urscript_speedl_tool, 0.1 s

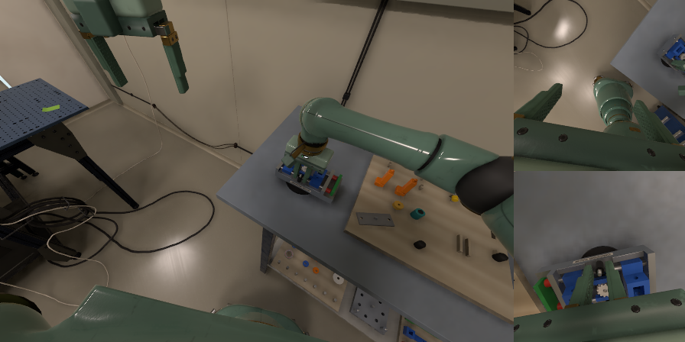R 132 444 333, -1 100 0, -83 -1 56, 20. L -186 155 323, 0 100 0, 98 0 -19, 110. Base. Camera 513, 0 78 62, 100 0 0

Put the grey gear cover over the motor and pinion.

speedl(in_tool([-0.006, 0.006, -0.072, 0.00, 0.00, 0.00]), a=5) # right
rq_move(209) # right
speedl(in_tool([0.000, 0.000, 0.000, 0.00, 0.00, 0.00]), a=5) # left
rq_move(0) # left
set_base([0.000, 0.000, 0.00])
